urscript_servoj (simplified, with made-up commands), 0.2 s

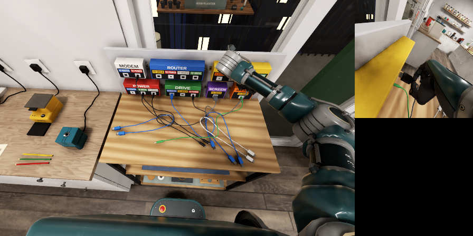R joints 64 38 -70 85 26 -115 128, 612 -296 170, 19 -18 -97, -4 -98 17, 0, tips 17 37 107, 19 52 109, 7 46 62, -10 43 55, -22 42 51. Torso joints 758. Base. Head 3 57. Camera 124 0 666, 54 3 -84, 5 -100 0
servoj([1.1179, 0.6641, -1.2290, 1.4768, 0.4574, -2.0007, 2.2331])
rq_move(255)
set_thumb([0.017, 0.037, 0.107])
set_index([0.019, 0.052, 0.109])
set_middle([0.007, 0.046, 0.062])
set_ring([-0.010, 0.043, 0.055])
set_little([-0.022, 0.042, 0.051])
set_torso([0.758])
set_base([0.000, 0.000, 0.0000])
set_head([0.0501, 1.0006])

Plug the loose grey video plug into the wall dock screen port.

servoj([1.1200, 0.6599, -1.2288, 1.4680, 0.4554, -1.9968, 2.2295])
rq_move(254)
set_thumb([0.019, 0.046, 0.102])
set_index([0.021, 0.044, 0.103])
set_middle([0.007, 0.045, 0.063])
set_ring([-0.010, 0.043, 0.056])
set_little([-0.021, 0.042, 0.051])
set_head([0.0482, 1.0004])
